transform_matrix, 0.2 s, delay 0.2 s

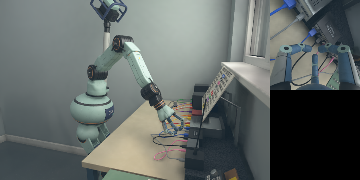R 607 -308 74, 60 -3 -80, 31 -91 26, 20, tips 0 -18 134, 14 9 133, -16 9 133. Base. Camera 692 -1206 487, -32 92 -21, 95 32 -3
matrix: 0.739 0.313 0.596 0.607 0.408 -0.913 -0.028 -0.308 0.535 0.264 -0.802 0.074; gripper: 0.020; thumb: 0.000 -0.018 0.134; index: 0.014 0.009 0.133; middle: -0.016 0.009 0.133
base: 0.000 0.000 0.000

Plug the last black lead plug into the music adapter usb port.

matrix: 0.741 0.314 0.594 0.551 0.408 -0.913 -0.026 -0.335 0.534 0.261 -0.804 0.138; gripper: 0.040; thumb: 0.000 -0.029 0.133; index: 0.024 0.014 0.132; middle: -0.025 0.015 0.132
